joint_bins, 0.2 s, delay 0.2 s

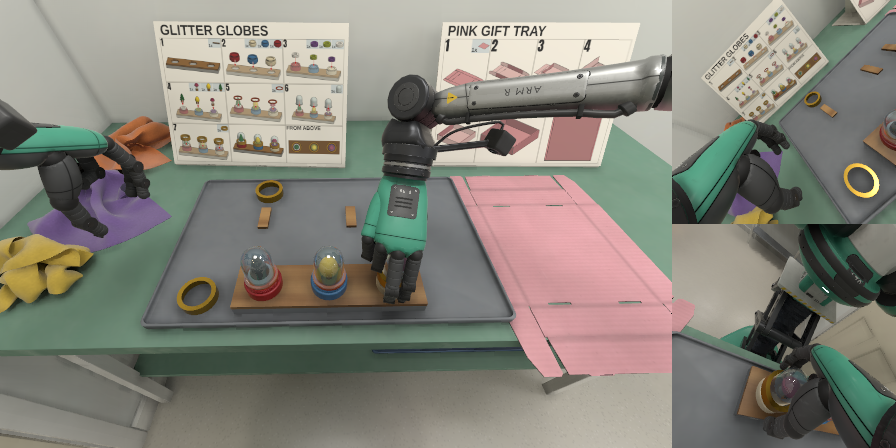R joints 122 31 -118 96 -40 86 64, 410 -91 69, 0 -1 -100, -98 22 0, 69, tips 15 5 124, 24 89 125, 6 89 125, -10 40 66, -22 39 59. L joints 139 92 -112 135 79 -71 36, 443 280 164, 0 0 -100, -99 16 0, 55, tips 15 -11 124, 24 -82 126, 6 -81 125, -10 -40 66, -21 -39 60. Torso joints 175. Base. Head 0 35. Camera 180 0 416, 68 0 -74, 0 -100 0

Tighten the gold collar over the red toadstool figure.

128 115 133 136 98 148 74 184 128 128 128 128 128 128 128 128 128 128 128 128 128 128 128 128 128 128 128 128 128 128 147 128 128 128 128 128 128 128 128 128 128 128 128 128 128 128 128 128 128 128 128 128
